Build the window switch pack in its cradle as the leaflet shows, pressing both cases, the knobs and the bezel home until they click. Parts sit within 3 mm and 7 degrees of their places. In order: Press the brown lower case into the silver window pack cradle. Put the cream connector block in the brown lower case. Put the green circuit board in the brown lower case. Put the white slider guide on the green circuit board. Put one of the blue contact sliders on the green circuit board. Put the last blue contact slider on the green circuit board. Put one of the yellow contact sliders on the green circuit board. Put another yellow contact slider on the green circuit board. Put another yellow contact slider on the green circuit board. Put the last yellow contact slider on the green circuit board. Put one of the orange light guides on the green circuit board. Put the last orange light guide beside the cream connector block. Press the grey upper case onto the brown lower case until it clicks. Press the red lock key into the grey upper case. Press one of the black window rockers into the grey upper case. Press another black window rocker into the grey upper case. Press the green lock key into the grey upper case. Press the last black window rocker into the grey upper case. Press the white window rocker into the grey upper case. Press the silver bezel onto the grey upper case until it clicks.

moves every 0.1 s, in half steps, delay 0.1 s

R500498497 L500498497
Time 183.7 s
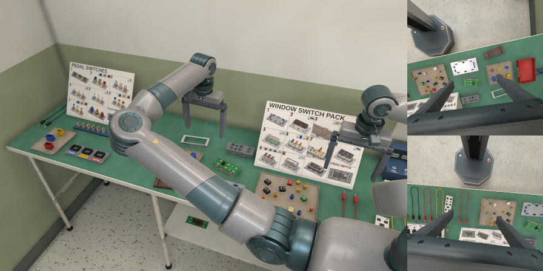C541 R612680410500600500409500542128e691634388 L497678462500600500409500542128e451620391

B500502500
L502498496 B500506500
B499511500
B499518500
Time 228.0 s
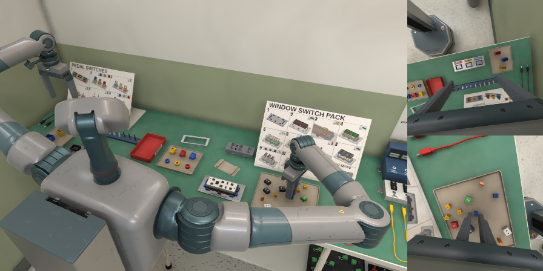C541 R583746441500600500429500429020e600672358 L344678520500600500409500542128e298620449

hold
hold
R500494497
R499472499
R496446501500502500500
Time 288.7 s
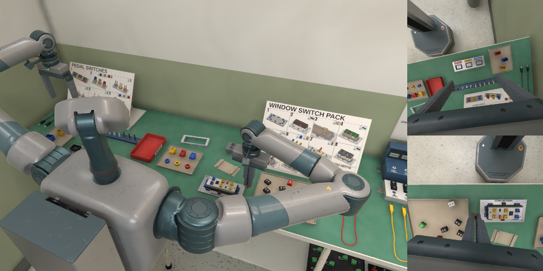C541 R536731443500600500412500547005e596670383 L344678521500600500409500542128e298620449

R405516526501482501500
R437526517
R469530507
R489522499
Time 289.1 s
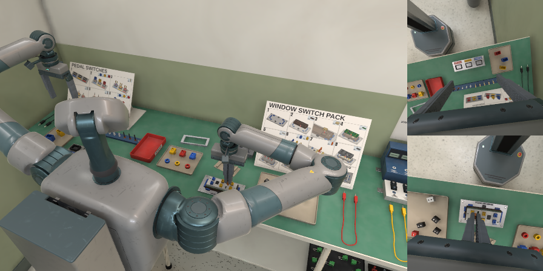C541 R519733449501600500407501536005e588672401 L344679521500600500409500542128e298620449

hold
hold
hold
hold
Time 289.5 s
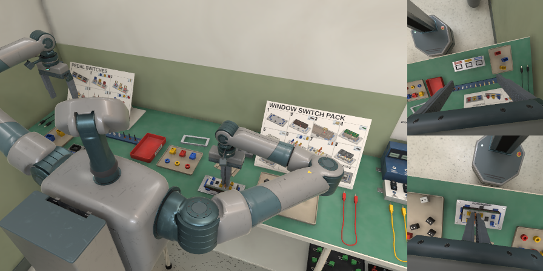C541 R517736449500600500407500536005e588674402 L344678521500600500409500542128e298620449

R501500499
R503506497
R503510497
R500514497
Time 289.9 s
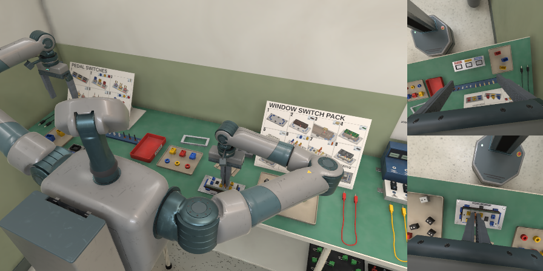C541 R517736449500600500407500536005e588675402 L344678521500600500409500542128e298620449

R500514497
R501514499
R501512499
hold
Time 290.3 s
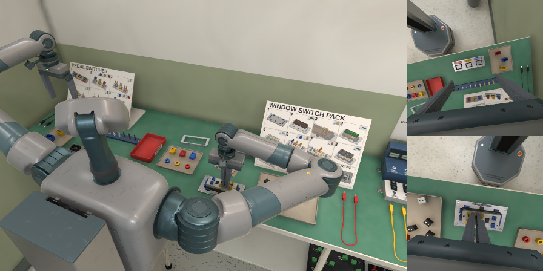C541 R517739449500600500407500536005e588676401 L344678521500600500409500542128e298620449

hold
hold
R500500497500498500510
R500500497500498500505
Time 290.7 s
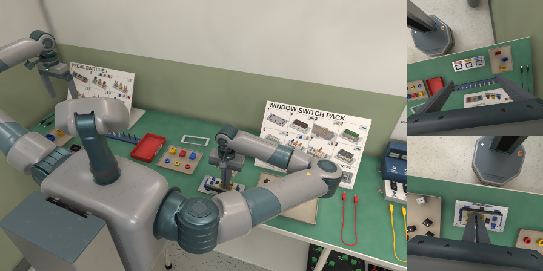C541 R517740449500600500407500536005e588677401 L344678521500600500409500542128e298620449

hold
hold
R501496499
R501486499
R501472499
